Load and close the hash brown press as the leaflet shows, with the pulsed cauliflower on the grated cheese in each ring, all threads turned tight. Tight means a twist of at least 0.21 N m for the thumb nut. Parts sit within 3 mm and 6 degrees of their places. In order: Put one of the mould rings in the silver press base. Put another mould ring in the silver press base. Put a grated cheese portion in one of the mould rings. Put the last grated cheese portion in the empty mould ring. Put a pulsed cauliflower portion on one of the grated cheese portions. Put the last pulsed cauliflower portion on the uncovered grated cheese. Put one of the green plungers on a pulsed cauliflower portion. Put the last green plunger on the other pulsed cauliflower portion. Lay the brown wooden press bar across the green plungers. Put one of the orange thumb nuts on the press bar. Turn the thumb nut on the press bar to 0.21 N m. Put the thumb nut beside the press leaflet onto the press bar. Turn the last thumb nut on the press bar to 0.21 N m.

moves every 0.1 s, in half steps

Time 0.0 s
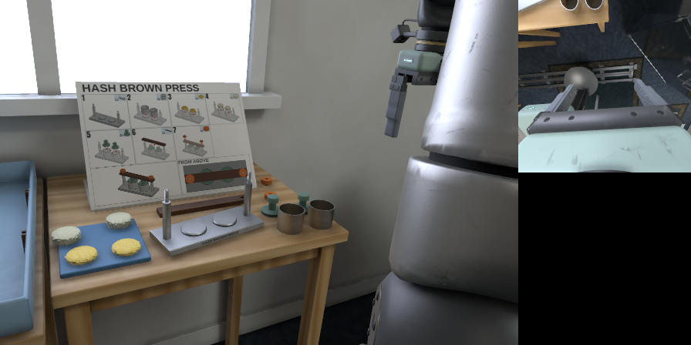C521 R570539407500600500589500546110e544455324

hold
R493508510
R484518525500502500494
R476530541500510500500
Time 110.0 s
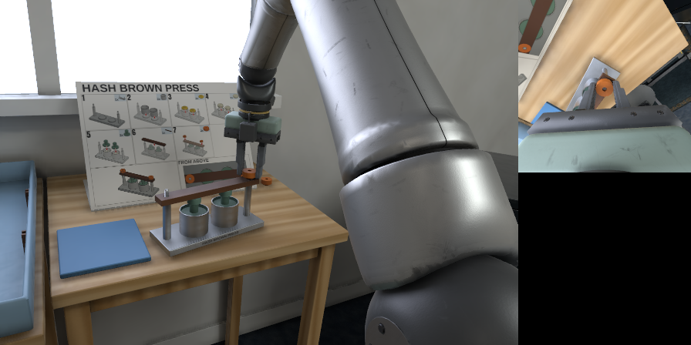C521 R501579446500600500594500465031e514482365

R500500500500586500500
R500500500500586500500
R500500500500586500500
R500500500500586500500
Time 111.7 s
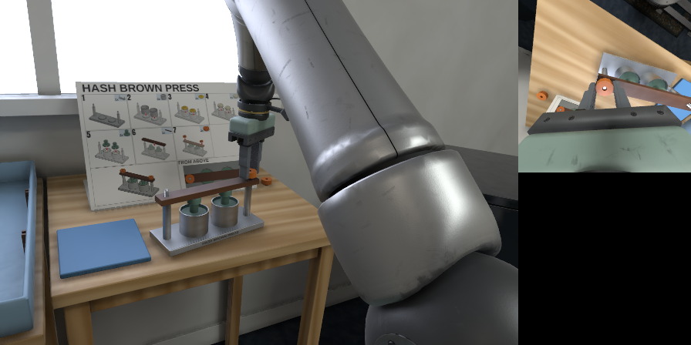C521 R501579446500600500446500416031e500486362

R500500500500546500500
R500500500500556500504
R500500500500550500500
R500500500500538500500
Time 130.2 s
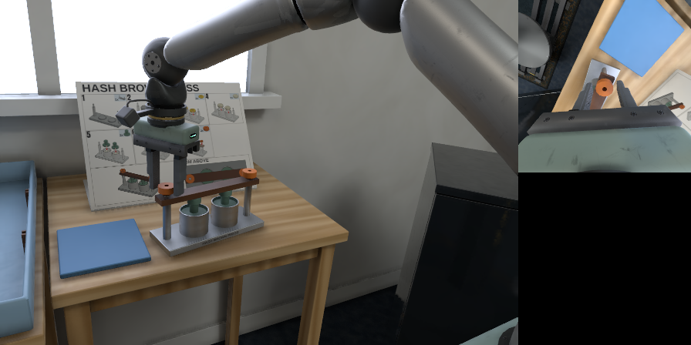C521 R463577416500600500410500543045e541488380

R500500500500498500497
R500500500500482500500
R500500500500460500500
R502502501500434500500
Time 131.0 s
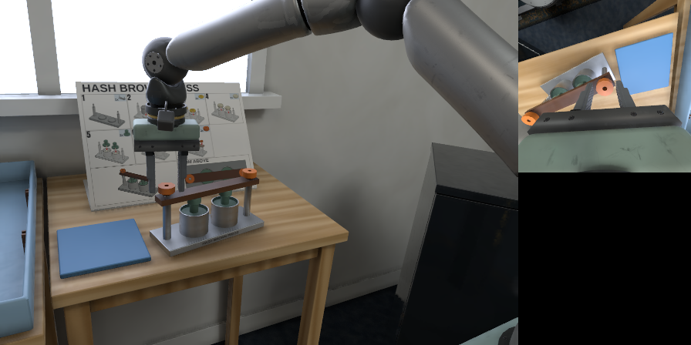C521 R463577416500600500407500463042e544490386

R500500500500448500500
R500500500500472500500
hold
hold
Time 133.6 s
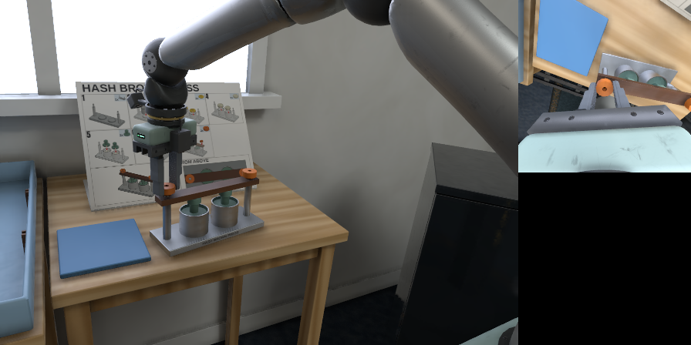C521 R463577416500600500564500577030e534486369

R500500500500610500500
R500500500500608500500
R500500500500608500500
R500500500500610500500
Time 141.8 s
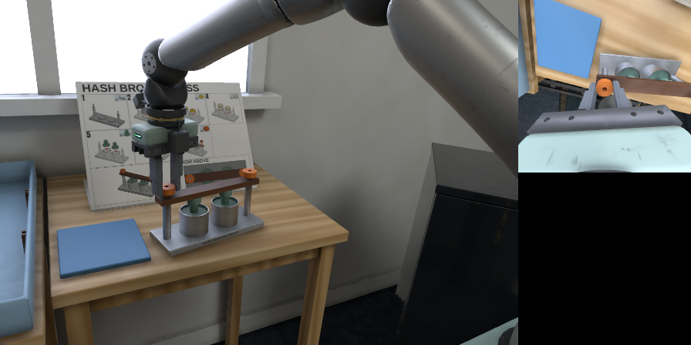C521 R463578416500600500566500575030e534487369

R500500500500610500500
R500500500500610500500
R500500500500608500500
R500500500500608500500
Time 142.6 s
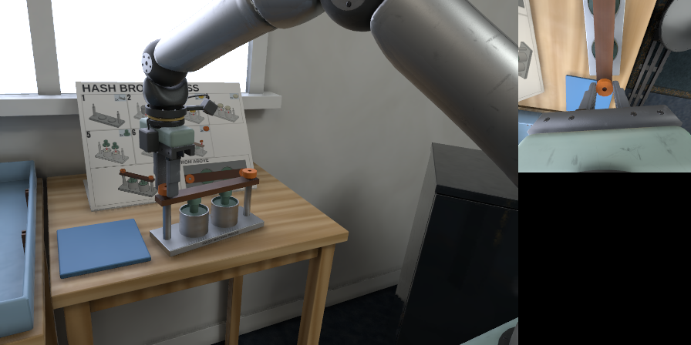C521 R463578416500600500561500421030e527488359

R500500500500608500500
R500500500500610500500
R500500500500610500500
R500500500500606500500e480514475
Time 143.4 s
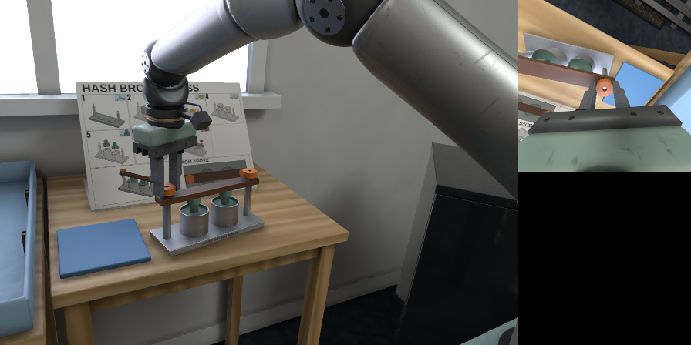C521 R463578416500600500445500416030e521492351

R500500500500502500500
hold
hold
R500500500500500500511
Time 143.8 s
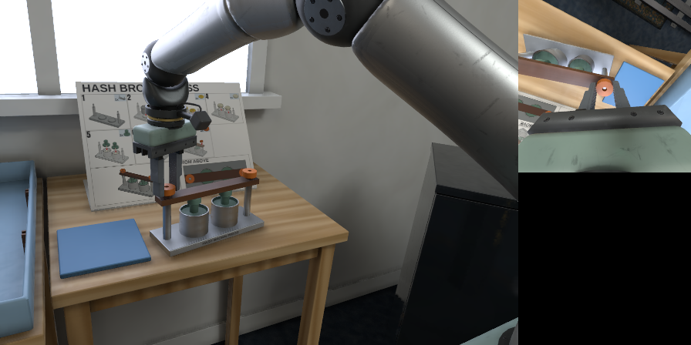C521 R463578416500600500445500417032e521492351

hold
hold
hold
R500500500500494500500
R500500500500474500500
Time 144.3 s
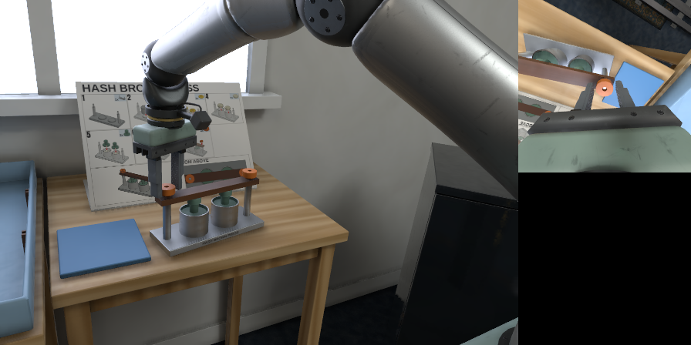C521 R463578416500600500446500416041e521492351

R500500500500450500500
R499500502500422500500
R499500502500402500500
R500498500500394500500
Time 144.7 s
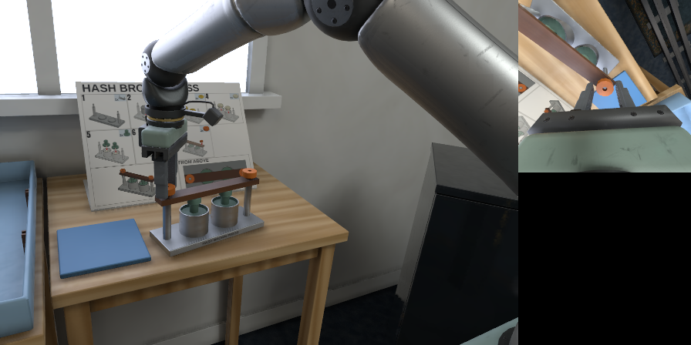C521 R463578416500600500499500400041e523491355

R501500498500392500500
R502500501500390500500
R500500500500390500500
R500500500500392500500
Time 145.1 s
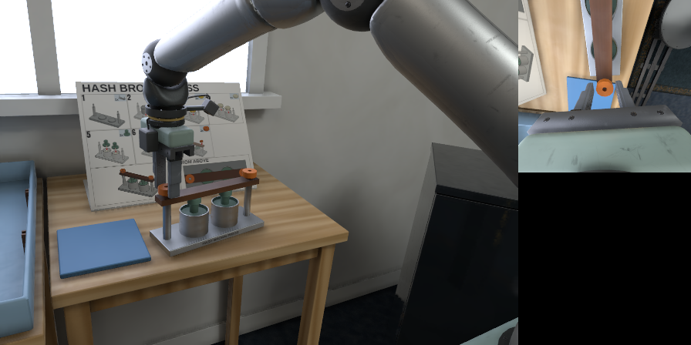C521 R463578416500600500573500432041e527488359

R500500500500392500500
R500500500500390500500
R500500500498390499500
R500500500498392499500
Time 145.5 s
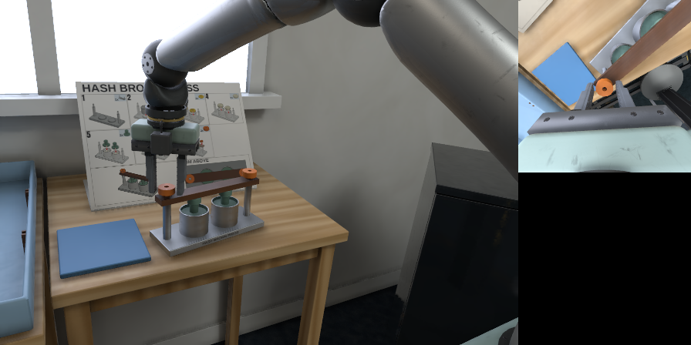C521 R463578416500600500600500509041e531487365

R500500500500392500500
R500500500500390500500
R500500500500390500500
R500500500500392500500
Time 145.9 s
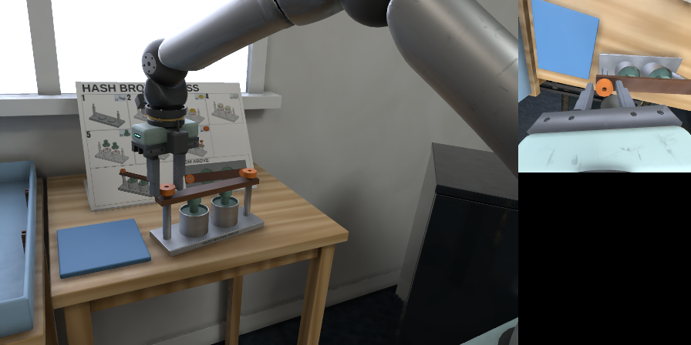C521 R463578416500600500561500579041e534487370

R500500500500392500500
R500500500500390500500
R500500500500390500500
R500500500500392500500
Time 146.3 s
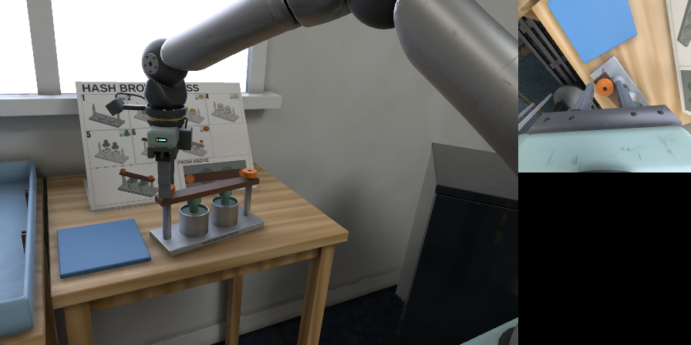C521 R463578416500600500482500598041e537487375

R500500500500392500500e511502518
R500500500500390500500
R500500500500392500500
R500502500500392500500
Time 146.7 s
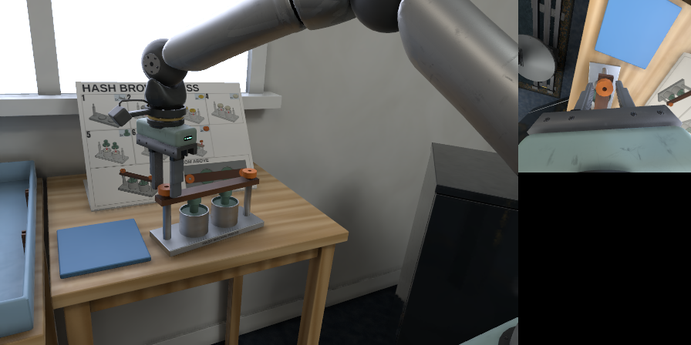C521 R463578416500600500415500553041e540488380

R500500500500390500500
R500500500500390500500
R500500500500392500500
R500500500500392500500
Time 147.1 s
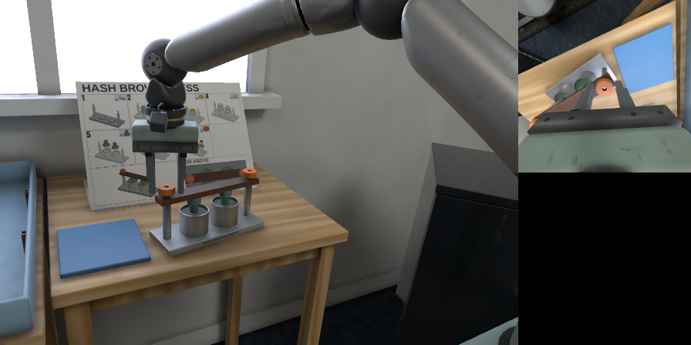C521 R463578416500600500404500472041e543490385

R500500500500396500500
R500500500500412500500
R500500500500436500500
R500502500500466500500
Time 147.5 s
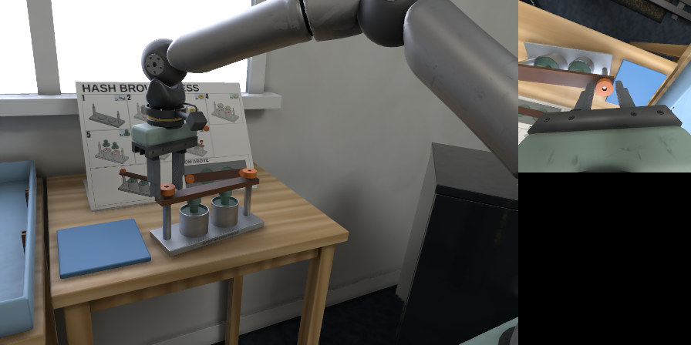C521 R463578416500600500437500422041e545493389

R500500500
hold
R500500500500500500460
R500500500
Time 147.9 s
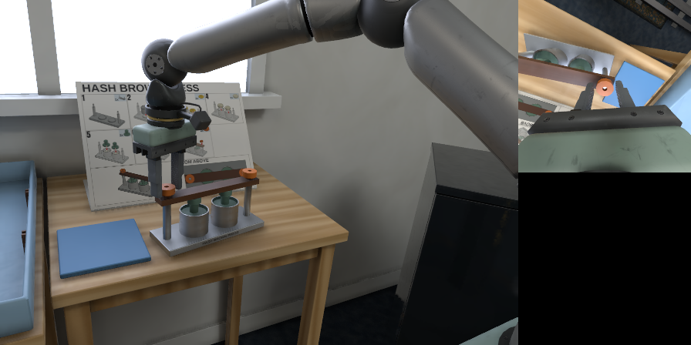C521 R463578416500600500445500416035e545493389

hold
hold
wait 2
R500500500500526500500
R500500500500554500500
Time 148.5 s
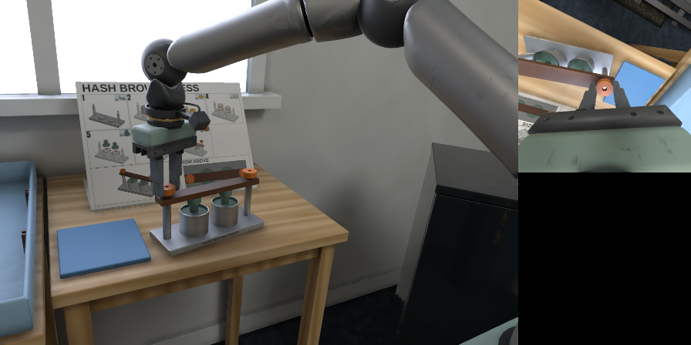C521 R463578416500600500439500421030e545493389

R500500500500578500500
R500500500499598502500
R500500500500608500500
R500500500500608500500
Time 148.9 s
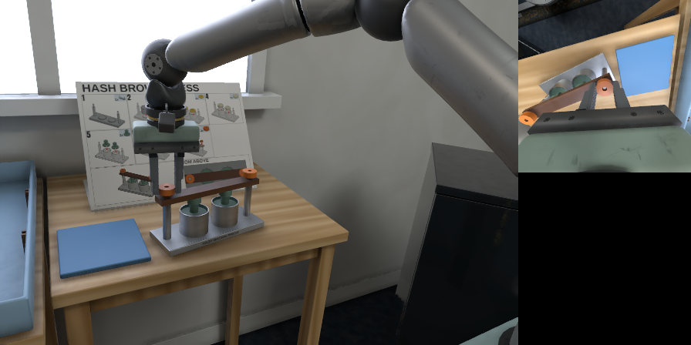C521 R463578416500600500402500479030e543490385

R500500500500610500500
R500500500500610500500
R500500500500608500500
R500500500500608500500
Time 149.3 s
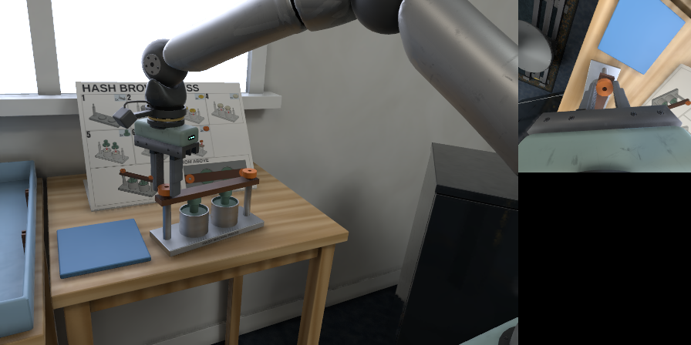C521 R463578416500600500419500558030e540488380

R500500500500610500500
R500500500500610500500
R500500500500608500500
R500500500500610500500
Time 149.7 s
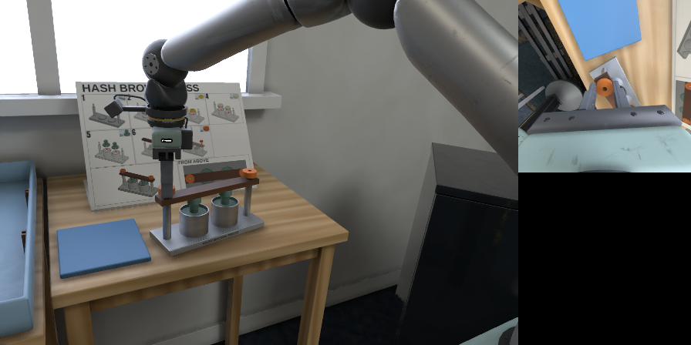C521 R463578416500600500488500599030e537487375

R500500500500610500500
R500500500500608500500
R500500500500608500500
R500500500500610500500
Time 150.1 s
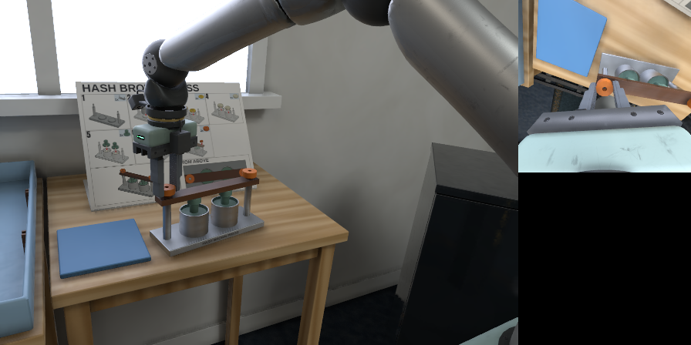C521 R463578416500600500565500576030e534487369

R500500500500610500500
R500500500500608500500
R500500500500608500500
R500500500500610500500
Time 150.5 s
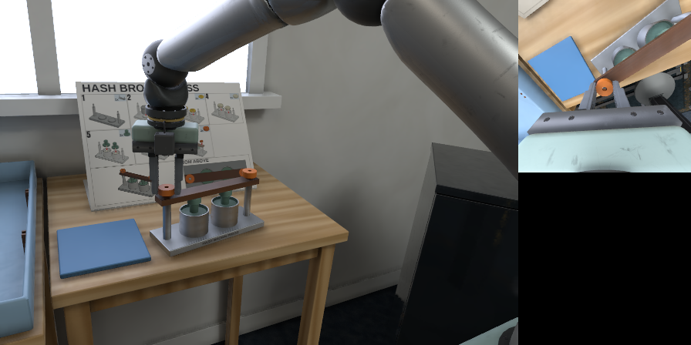C521 R463578416500600500600500502030e530487364

R500500500500610500500
R500500500500608500500
R502500501500608500500
R502500501500610500500
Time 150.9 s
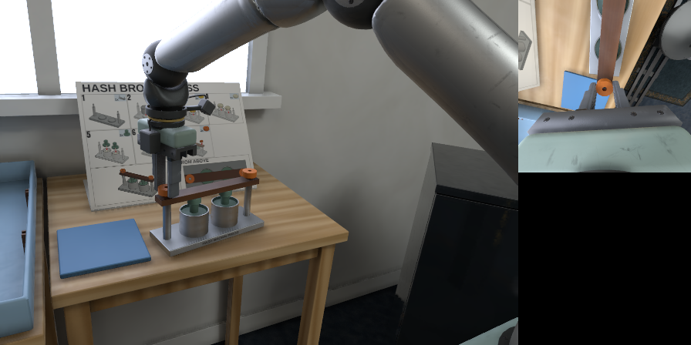C521 R463578416499600500569500428030e527488359

R502500501500610500500
R502500501498610499500e478516475
R502500501498608499500
R500500500501604498500
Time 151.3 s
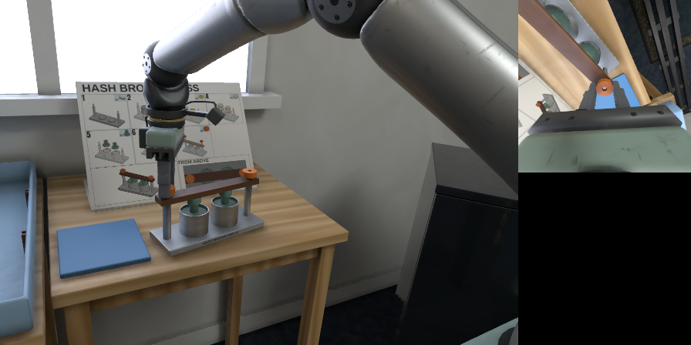C521 R463578416499600500493500400030e523491354

R500500500501588498500
R500500500500564500500
R502500501500536500500
hold
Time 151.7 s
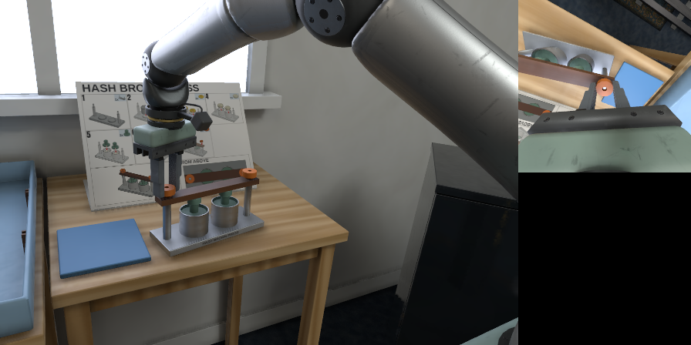C521 R463578416500600500446500416029e521492351

hold
R500500500500500500512
hold
hold
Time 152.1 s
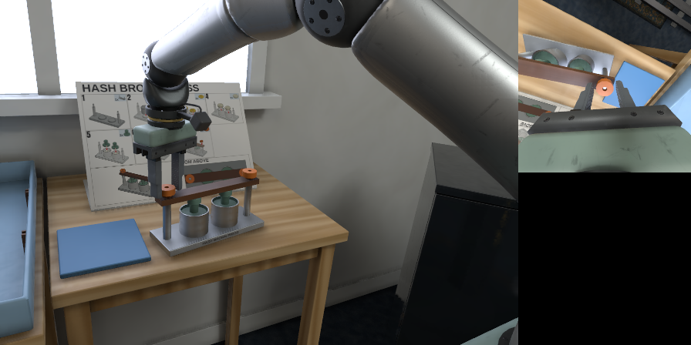C521 R463578416500600500445500417041e521493351

hold
R500500500500494500500
R500500500500474500500
R500500500500450500500
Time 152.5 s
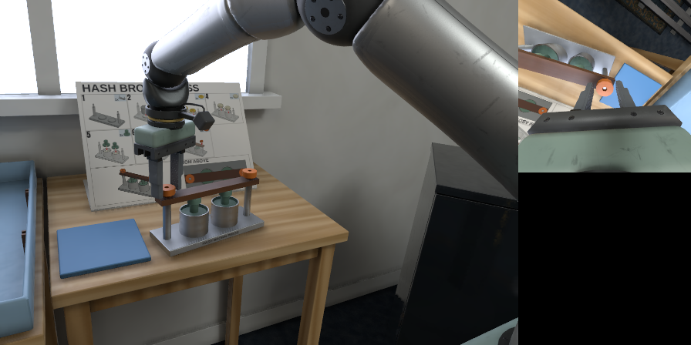C521 R463578416500600500457500410041e521492352

R500500500500422500500
R500500500500402500500
R500498500500392500500
R500500500500392500500
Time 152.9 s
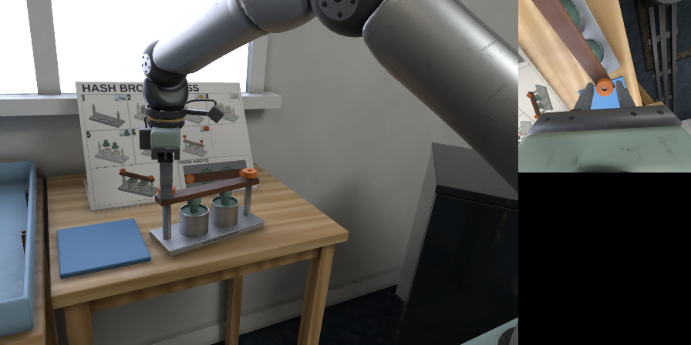C521 R463578416500600500529500404041e524490356

R500500500500392500500
R500500500500390500500
R500500500500390500500
R500500500500392500500
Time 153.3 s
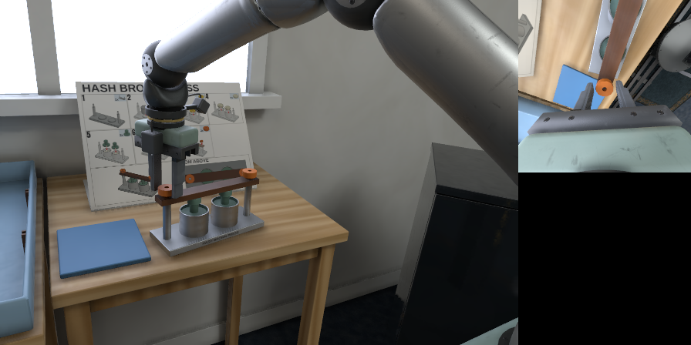C521 R463578416500600500591500458041e528488361

R500500500500392500500
R500500500500390500500
R500500500500390500500
R500500500500392500500
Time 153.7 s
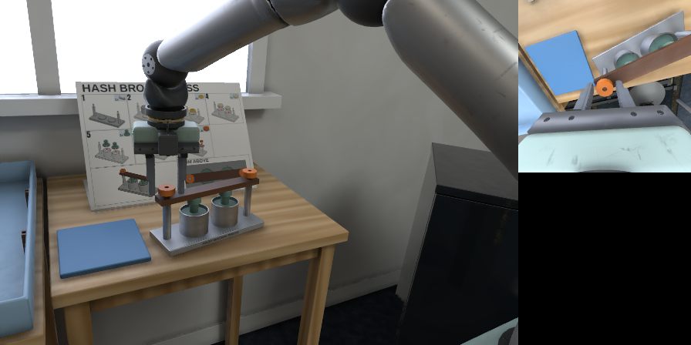C521 R463578416500600500592500539041e531487366

R500500500500392500500
R500500500500390500500
R502500501500392500500
R502500501500392500500
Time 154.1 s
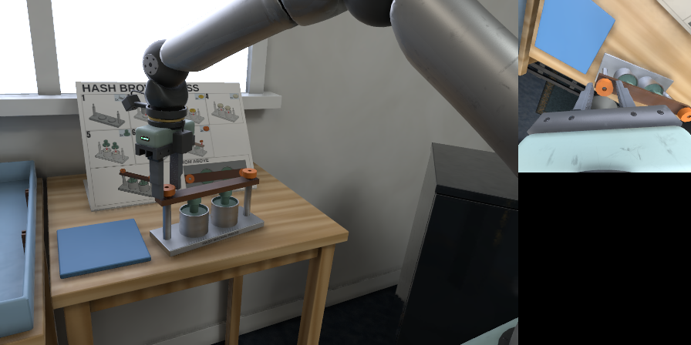C521 R463578416499600500534500594041e535487371

R500500500501390498500
R500500500501390498500
R500500500500392500500
R500500500499392502500
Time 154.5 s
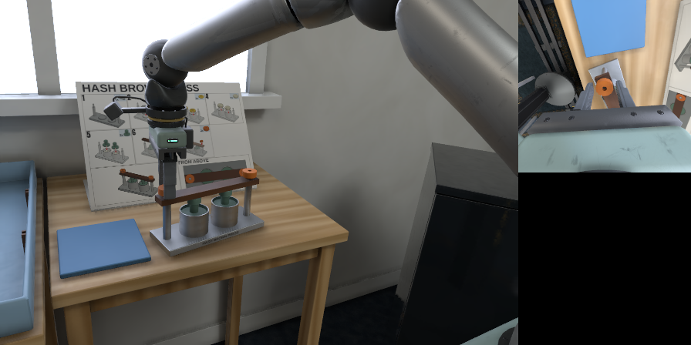C521 R463578416500600500453500588041e538488376

R500500500500392500500
R500500500500392500500
R500500500500390500500
R500502500500390500500
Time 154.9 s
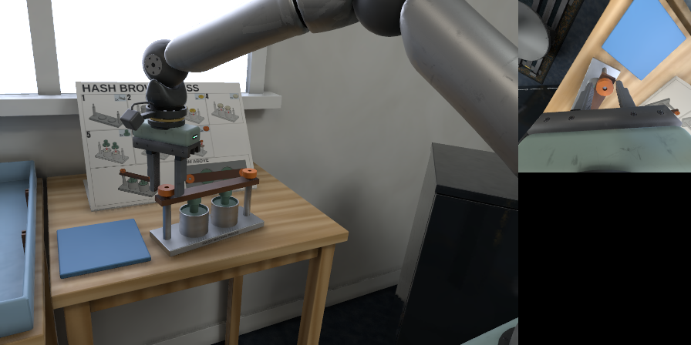C521 R463578416500600500403500524041e541489382

R498500499500392500500e509506517
R500500500500392500500
R500500500500390500500
R500502500500394500500
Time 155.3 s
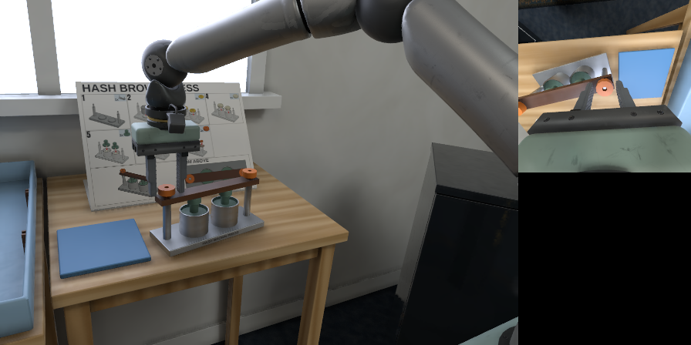C521 R463578416500600500417500444041e544491386

R500500500500414500500
R500500500500436500500
R500500500500466500500
R500500500500490500500
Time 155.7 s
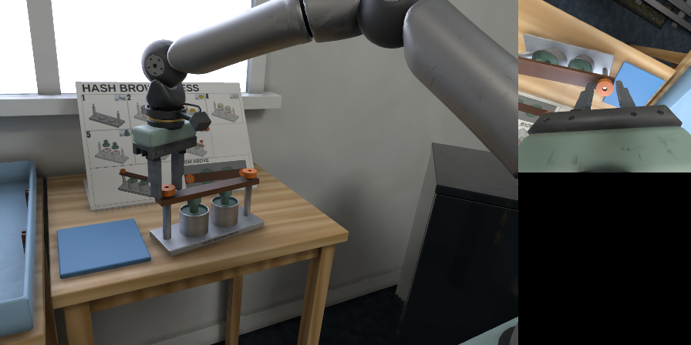C521 R463578416500600500445500417041e545493389

hold
R500500500500500500460
hold
hold
hold
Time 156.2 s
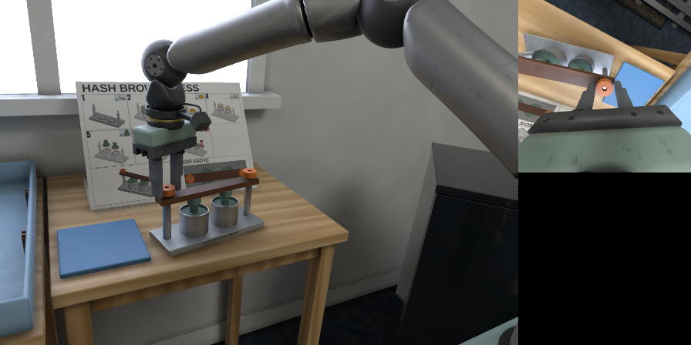C521 R463578416500600500445500416030e545493389

hold
hold
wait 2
R500500500500526500500
R500500500500554500500
